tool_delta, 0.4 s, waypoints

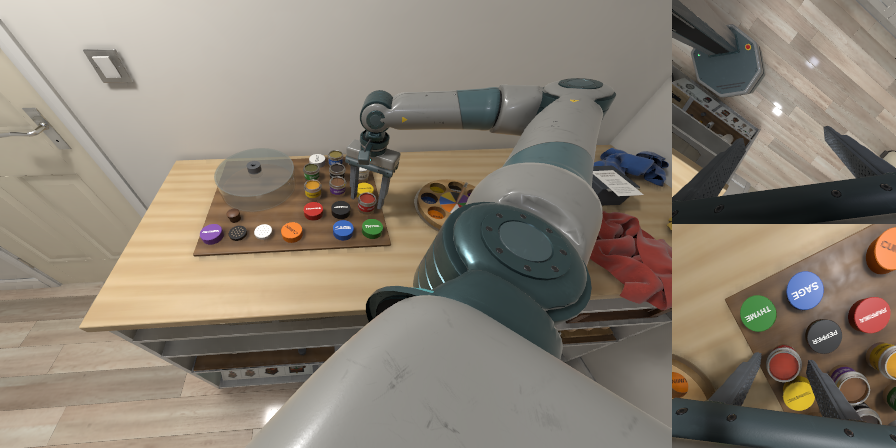R 93 520 556, 0 100 0, -87 0 50, 74. L -521 300 -197, 0 100 0, -64 0 -77, 128. Base. Head -51 49. Camera 572, 0 75 66, 100 0 0

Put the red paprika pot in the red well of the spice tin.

R500500504500500500460 L500500500500500500500 B500500500
